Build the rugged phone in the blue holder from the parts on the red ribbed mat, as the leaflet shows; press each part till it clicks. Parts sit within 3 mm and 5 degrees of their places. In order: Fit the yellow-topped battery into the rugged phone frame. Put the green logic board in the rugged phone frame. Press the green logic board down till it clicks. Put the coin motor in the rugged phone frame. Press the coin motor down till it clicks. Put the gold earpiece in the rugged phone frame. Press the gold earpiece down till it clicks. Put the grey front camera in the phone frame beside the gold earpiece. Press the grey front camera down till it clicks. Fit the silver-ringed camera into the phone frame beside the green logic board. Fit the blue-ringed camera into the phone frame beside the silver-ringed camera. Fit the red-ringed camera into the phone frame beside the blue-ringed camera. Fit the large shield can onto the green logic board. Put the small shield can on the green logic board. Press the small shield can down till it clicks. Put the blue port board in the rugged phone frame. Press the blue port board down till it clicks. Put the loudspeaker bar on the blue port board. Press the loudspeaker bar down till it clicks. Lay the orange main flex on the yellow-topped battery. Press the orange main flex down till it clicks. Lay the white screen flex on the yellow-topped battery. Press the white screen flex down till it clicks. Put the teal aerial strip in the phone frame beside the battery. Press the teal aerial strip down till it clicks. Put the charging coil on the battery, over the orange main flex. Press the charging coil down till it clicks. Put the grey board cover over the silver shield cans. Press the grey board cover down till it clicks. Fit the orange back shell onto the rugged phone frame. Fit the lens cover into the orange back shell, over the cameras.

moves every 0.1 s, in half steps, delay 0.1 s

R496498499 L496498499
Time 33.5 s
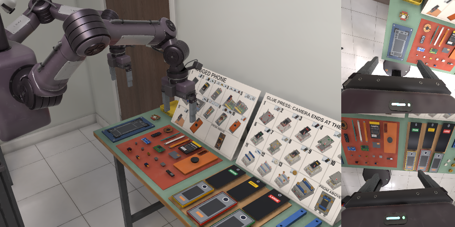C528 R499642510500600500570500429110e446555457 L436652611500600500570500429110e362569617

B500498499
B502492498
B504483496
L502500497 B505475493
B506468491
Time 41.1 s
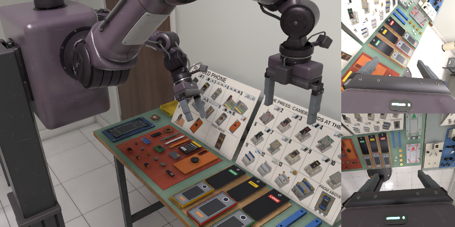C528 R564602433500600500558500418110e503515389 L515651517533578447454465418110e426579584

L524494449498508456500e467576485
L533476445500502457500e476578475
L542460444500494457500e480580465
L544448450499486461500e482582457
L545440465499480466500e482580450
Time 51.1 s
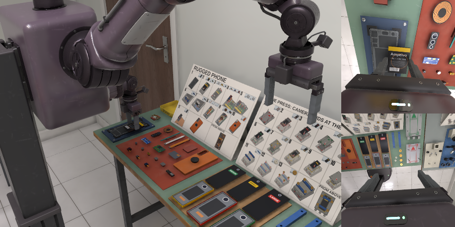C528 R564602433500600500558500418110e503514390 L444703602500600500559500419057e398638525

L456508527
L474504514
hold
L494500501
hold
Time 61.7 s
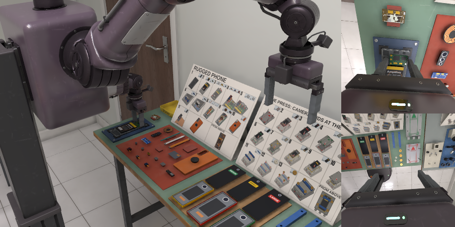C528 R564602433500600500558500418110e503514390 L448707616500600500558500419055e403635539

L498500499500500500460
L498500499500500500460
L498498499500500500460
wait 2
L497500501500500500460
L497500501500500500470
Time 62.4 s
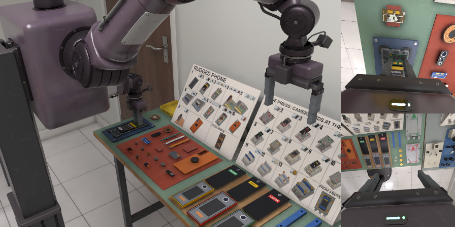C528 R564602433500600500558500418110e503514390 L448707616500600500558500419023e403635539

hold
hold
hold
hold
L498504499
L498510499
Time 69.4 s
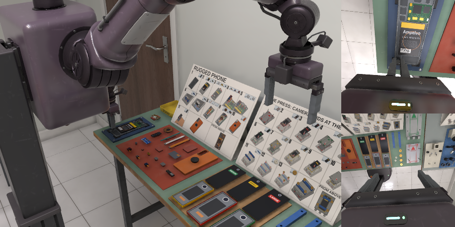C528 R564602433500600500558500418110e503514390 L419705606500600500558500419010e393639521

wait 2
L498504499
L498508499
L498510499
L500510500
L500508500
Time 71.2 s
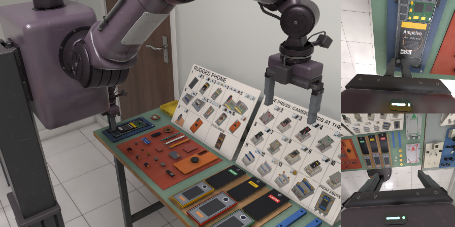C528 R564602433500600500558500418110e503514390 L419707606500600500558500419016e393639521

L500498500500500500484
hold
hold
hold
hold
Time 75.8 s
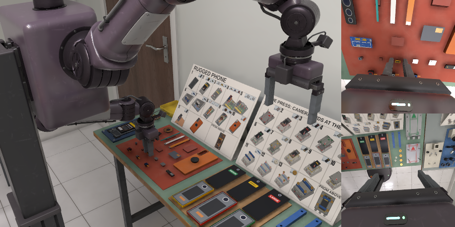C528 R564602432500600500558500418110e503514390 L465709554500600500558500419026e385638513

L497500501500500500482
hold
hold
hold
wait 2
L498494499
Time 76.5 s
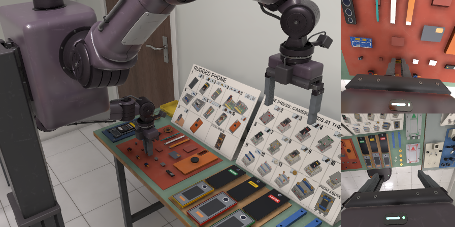C528 R564602432500600500558500418110e503514390 L465709554500600500558500419015e385638513

L498486499
L496478509
L493470526
L489474550
L485486578
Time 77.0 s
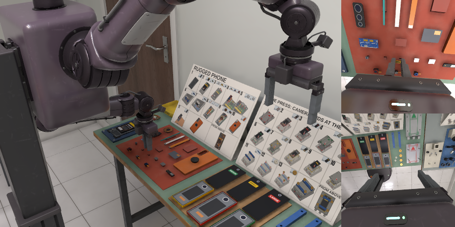C528 R564602432500600500558500418110e503514390 L464704558500600500558500419015e385638513

L484496594
L482500598
L479500598
L478498600
L479498601
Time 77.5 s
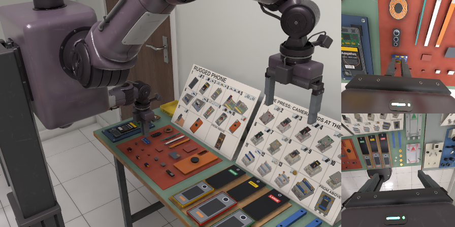C528 R564602433500600500558500418110e503514390 L459703584500600499558499419015e395639518

L481498600
L480500597
L481504595
L482508586
L484508573
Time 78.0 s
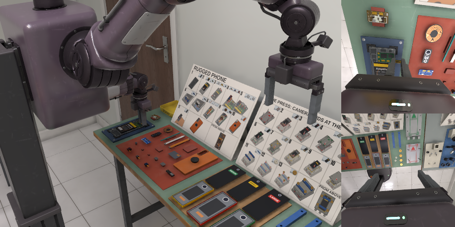C528 R564602433500600500558500418110e503514390 L454704611500600499558500419015e404636535

L488508554
L492504531
L496500514
hold
hold
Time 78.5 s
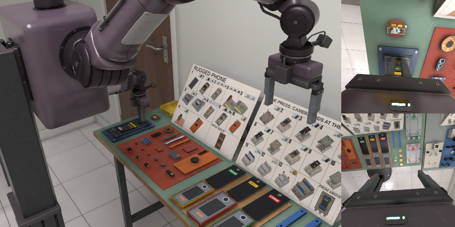C528 R564602433500600500558500418110e503514389 L452706621500600500558500419015e407632545

hold
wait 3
L497504498
L497508498
L497508498501500498500
L498506499
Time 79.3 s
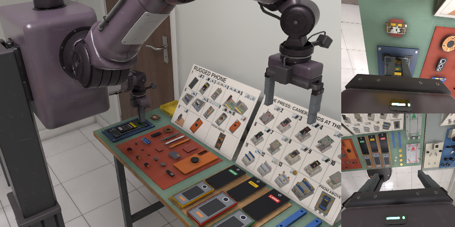C528 R564602433500600500558500418110e503514390 L452707621500600500558500419015e407632545

L498506499
L497504501500500500510
L497502501500500500505
hold
hold
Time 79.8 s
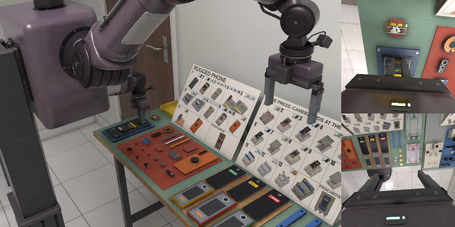C528 R564602433500600500558500418110e503514390 L452708621500600500558500419015e407632545

hold
hold
L498498499
L498494499
L498488499
hold
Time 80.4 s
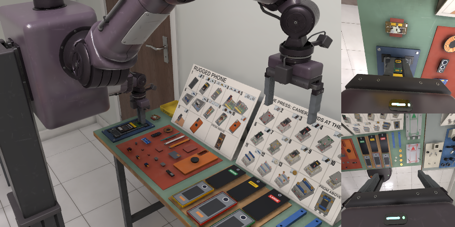C528 R564602433500600500558500418110e503514390 L452708621500600500558500419020e407633545

L498496499
hold
L500498500500500500480
hold
hold
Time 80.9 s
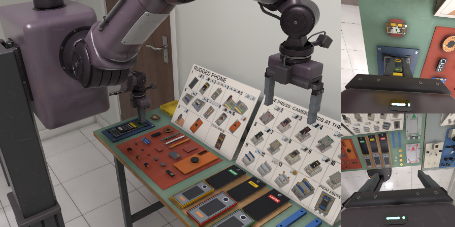C528 R564602433500600500558500418110e503514390 L452707621500600500558500419020e407633545

hold
hold
hold
L496502499
L497508498
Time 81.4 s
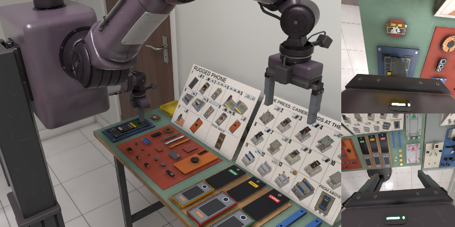C528 R564602433500600500558500418110e503514390 L452707621500600500558500419000e407633545

L497512498
L497512498
L496516495
L496522495
L494522494
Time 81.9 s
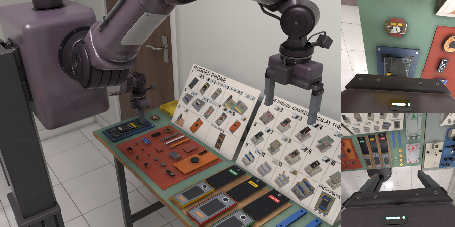C528 R564602432500600500558500418110e503514390 L452708621500600501558500419000e406632545

hold
hold
L497508498
L498494499
L498486499
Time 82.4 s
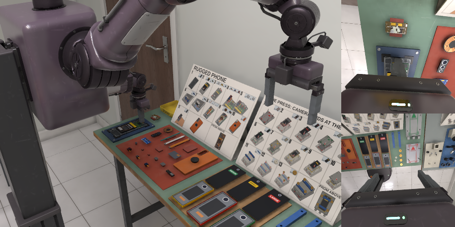C528 R564602432500600500558500418110e504514390 L452708621500600501558500419000e407632545

L498478496500500500518
L495480478
L495486456
L495494435498496499500
L492498416498494499500
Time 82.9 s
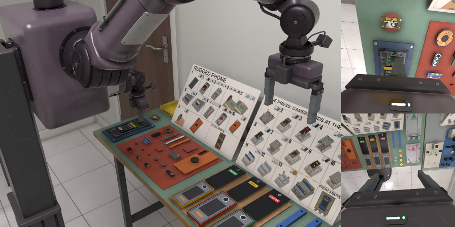C528 R564602432500600500558500418110e503514389 L452704614500600500559500419005e405635540

L492500406500496500500
L490500405500496500500
L490500405500494500500
L492500409
L493500419500496500500
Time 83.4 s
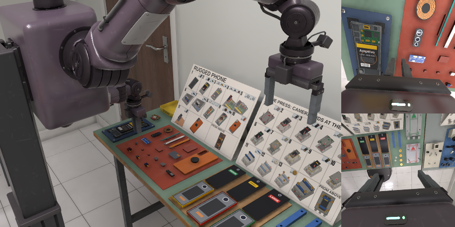C528 R564602432500600500558500418110e503514390 L450704588500600500563500422018e395639520

L493500434
L496502455498498499500
L496502476
L497500491
hold
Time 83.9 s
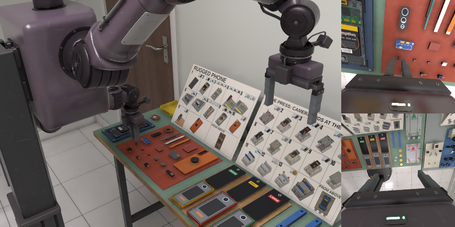C528 R564602432500600500558500418110e503514390 L449704575501600500565500424018e387638510

hold
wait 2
L498508499499506502500
L498516499499512502500
L499518502500510500500
L499516502
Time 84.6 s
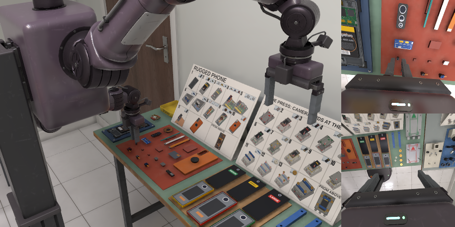C528 R564602432500600500558500418110e503514390 L449706575500600500561500421018e387638511

L497510501500502500500
L497506501
hold
hold
L497500501500500500482
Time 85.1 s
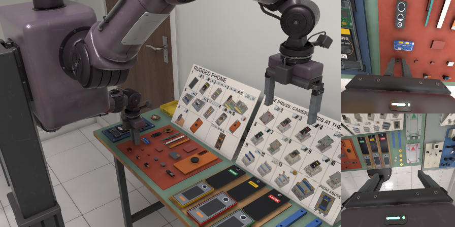C528 R564602432500600500558500418110e503514390 L449709575500600500559500419018e387638511

hold
hold
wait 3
L498498499
L498490499
L499482502
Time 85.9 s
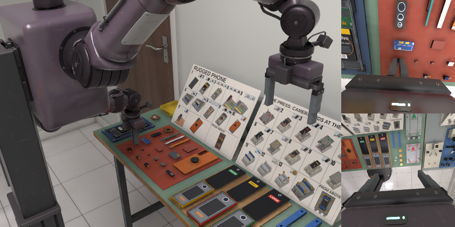C528 R564602432500600500558500418110e503514390 L449709575499600500559500419007e387638512

L498474513
L502472530
L507480555
L511492581
L513498594
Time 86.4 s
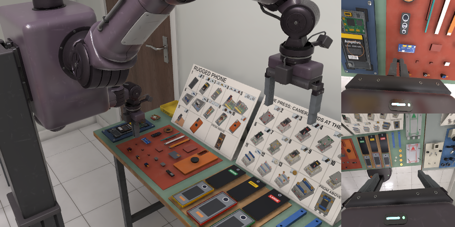C528 R564602432500600500558500418110e503514390 L450703579500600500559500419007e391638514

L512500596
L510502590
L509504585
L508506572
L507508559
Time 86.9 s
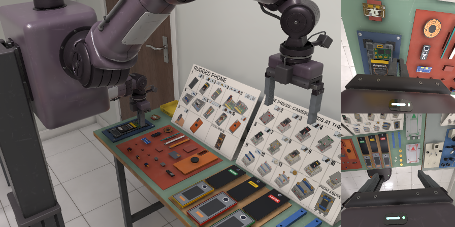C528 R564602433500600500558500418110e503514390 L454704607499600499559500419007e403636534

L504506538
L501502520
L498500506
hold
hold
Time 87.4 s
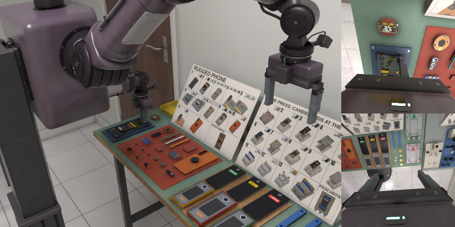C528 R564602433500600500558500418110e503514389 L455705617499600499559500419007e407634542

hold
hold
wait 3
L498502499501502498500
L498508499
L498510499
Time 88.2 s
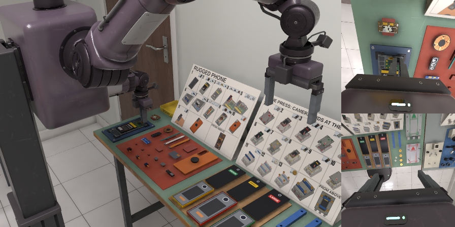C528 R564602433500600500558500418110e503514390 L455705616500600500558500419007e407634542

L500508500
L499506502
L497504501501500498510
L498500499501500498505
L498500499
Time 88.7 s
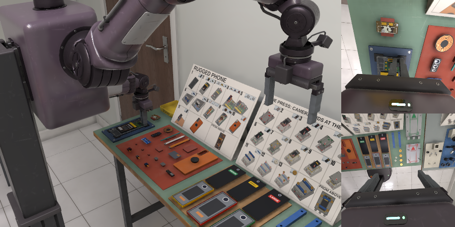C528 R564602433500600500558500418110e503514390 L455708617500600500558500419007e407634542

hold
hold
hold
hold
L498492499
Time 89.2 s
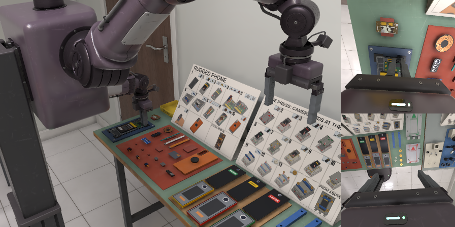C528 R564602433500600500558500418110e503514390 L455708617500600500558500419012e407634542

L498488499
L498492499
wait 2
L497500501500500500488
hold
L498498499
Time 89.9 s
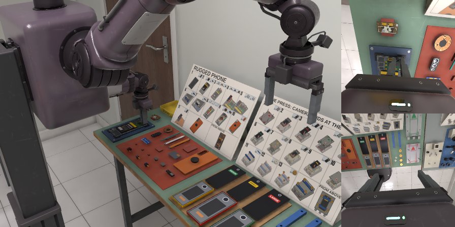C528 R564602433500600500558500418110e503514390 L455707617500600500558500419012e407634542

hold
hold
hold
L497502501
L497508501
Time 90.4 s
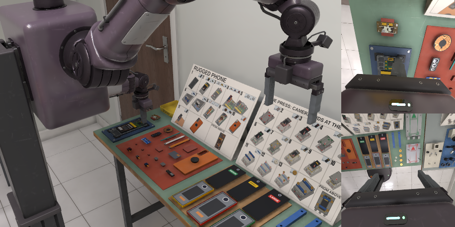C528 R564602433500600500558500418110e503514390 L455707616500600500558500419000e407634542

L497510498
L497512498
L496516495
L494520494
L494522494
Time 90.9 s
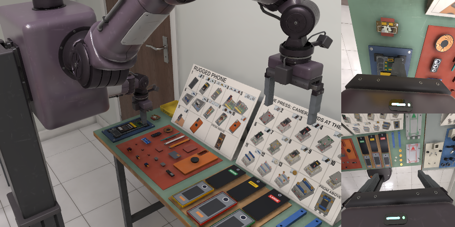C528 R564602432500600500558500418110e503514390 L455708617501600501558501419000e406633542

hold
hold
L498506496
L498494499
L498482499
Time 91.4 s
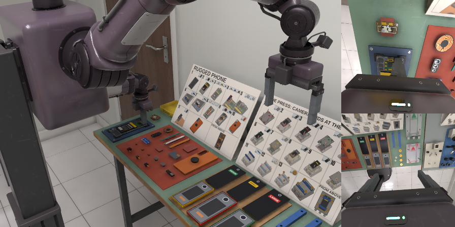C528 R564602433500600500558500418110e504514390 L455708616500600501558500419000e407634542

L499474494500500500522
L496480469
L496488440
L495494416498502499500
L495498401
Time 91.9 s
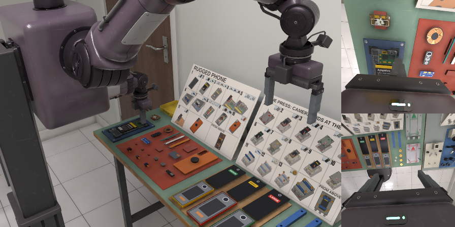C528 R564602433500600500558500418110e503514389 L455704610500600501558500419000e404636536

L495502394
L495502394500500500500
L495500394500502500500
L495500394
L494502396
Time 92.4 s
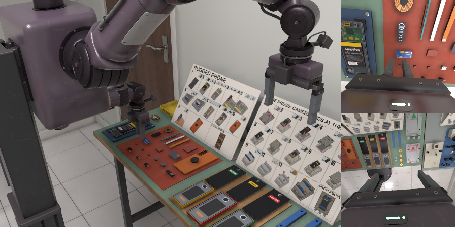C528 R564602432500600500558500418110e503514390 L455703578500600501557500418022e392639516

L494502399
L496500404
L495500416
L496500440500502500500
L496500466
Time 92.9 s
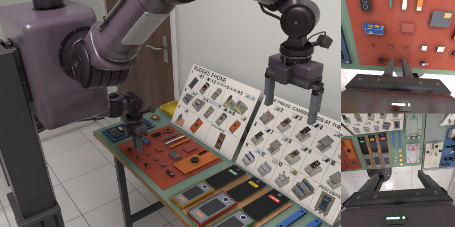C528 R564602432500600500558500418110e503514390 L454704554500600501557500418022e377636508

L497500486
hold
hold
hold
hold
L500510500498502499500
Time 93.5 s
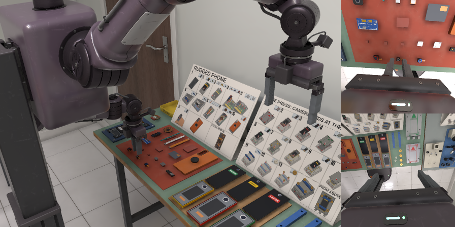C528 R564602432500600500558500418110e503514390 L454704549500600501556500417022e374635508

L500518500497504501500
L499518502499504502500
L499516502
L499512502
L499506502
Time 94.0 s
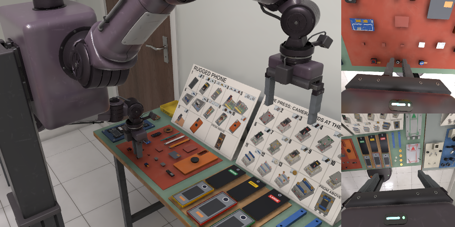C528 R564602433500600500558500418110e503514390 L454708549500600500554500416022e376636508

hold
hold
L498500499500500500478
hold
hold
hold
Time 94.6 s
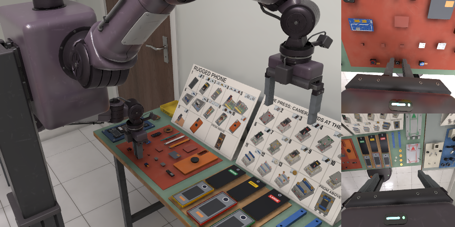C528 R564602432500600500558500418110e503514390 L455709549500600500554500416022e376636508

hold
hold
L497498501
L497490501
L497480505
L493472522
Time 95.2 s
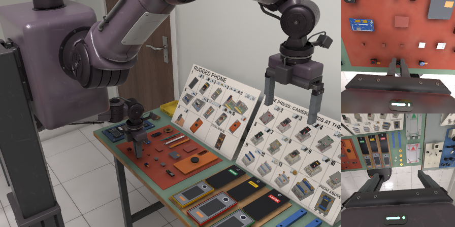C528 R564602432500600500558500418110e503514390 L454708549500600500554500416011e376636508

L490470544
L487482571498498499500
L484494594
L482498605500498500500
L481498607502498501500
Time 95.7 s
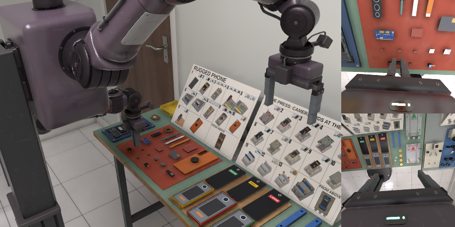C528 R564602432500600500558500418110e503514390 L452703564500600499555499417011e383637507

L479500606502496501500
L480500604
L480498604501498498500
L480498604501498498500
L481502602
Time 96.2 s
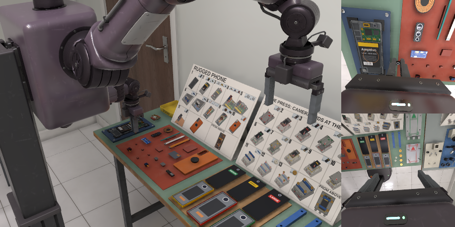C528 R564602433500600500558500418110e503514390 L447703594500600499557499418011e396639520

L481506600502498501500
L481508588
L485508571
L491506547
L494504524
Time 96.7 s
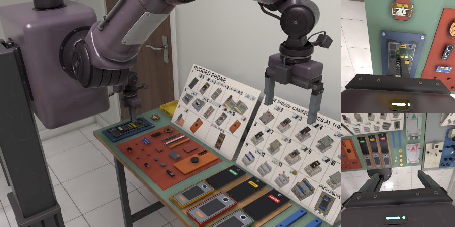C528 R564602433500600500558500418110e503514390 L442705617500600499558499419011e402635539

L496500509
hold
hold
hold
hold
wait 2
